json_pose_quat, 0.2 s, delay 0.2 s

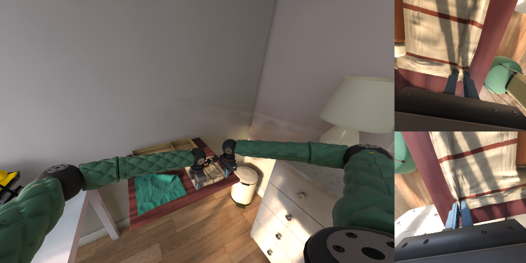R 615 -485 13, 0 0 -100, 100 -3 0, 7. L 621 -288 13, 0 0 -100, -100 3 0, 16. Base. Camera 142 -47 651, 79 -39 -47, -45 -89 0
{"right": {"position": [0.615, -0.485, 0.013], "rotation": [0.000, 0.719, 0.695, 0.001], "gripper": 0.007}, "left": {"position": [0.621, -0.288, 0.013], "rotation": [0.000, -0.696, 0.718, -0.001], "gripper": 0.016}, "base": [0.000, 0.000, 0.000]}

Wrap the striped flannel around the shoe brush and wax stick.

{"right": {"position": [0.621, -0.485, 0.009], "rotation": [-0.001, 0.719, 0.695, 0.002], "gripper": 0.002}, "left": {"position": [0.627, -0.288, 0.011], "rotation": [0.000, -0.696, 0.718, 0.000], "gripper": 0.002}}
